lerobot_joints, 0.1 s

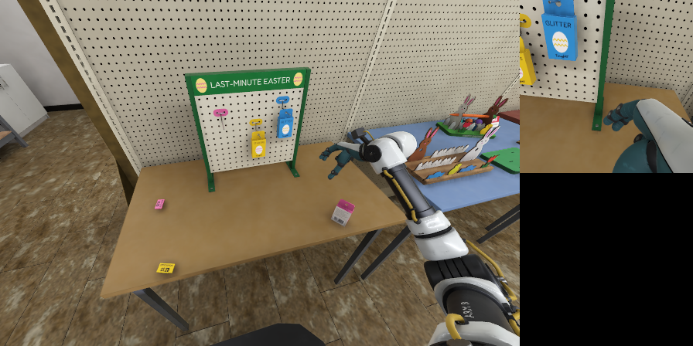R joints 25 52 102 62 -71 36, 551 -401 1003, 16 47 -87, 97 -25 4, 87, tips 15 -5 124, 23 98 126, 6 98 125, -10 40 66, -22 39 60. Torso joints 324. Base. Head -15 38. Camera 100 -27 1432, 73 -20 -66, -25 -97 1
{"j1.pos": 24.7, "j2.pos": 52.1, "j3.pos": 102.2, "j4.pos": 62.0, "j5.pos": -70.9, "j6.pos": 35.6, "grip.pos": 91, "thumb_x.pos": 14.9, "thumb_y.pos": -4.6, "thumb_z.pos": 124.2, "index_x.pos": 23.4, "index_y.pos": 97.6, "index_z.pos": 125.5, "middle_x.pos": 6.2, "middle_y.pos": 97.9, "middle_z.pos": 125.2, "ring_x.pos": -10.2, "ring_y.pos": 39.9, "ring_z.pos": 66.0, "little_x.pos": -21.7, "little_y.pos": 38.7, "little_z.pos": 59.6, "t1.pos": 323.8, "forward.pos": 0.0, "left.pos": 0.0, "turn_left.pos": 0.0, "pan.pos": -14.6, "tilt.pos": 38.3}

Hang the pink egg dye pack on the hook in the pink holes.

{"j1.pos": 24.3, "j2.pos": 55.9, "j3.pos": 98.2, "j4.pos": 72.4, "j5.pos": -69.7, "j6.pos": 24.8, "grip.pos": 91, "thumb_x.pos": 14.9, "thumb_y.pos": -4.1, "thumb_z.pos": 123.8, "index_x.pos": 23.3, "index_y.pos": 97.8, "index_z.pos": 125.5, "middle_x.pos": 6.2, "middle_y.pos": 97.9, "middle_z.pos": 125.2, "ring_x.pos": -10.3, "ring_y.pos": 39.8, "ring_z.pos": 66.0, "little_x.pos": -21.4, "little_y.pos": 38.8, "little_z.pos": 59.7, "t1.pos": 323.8, "forward.pos": 0.0, "left.pos": 0.0, "turn_left.pos": 0.0, "pan.pos": -14.7, "tilt.pos": 38.3}
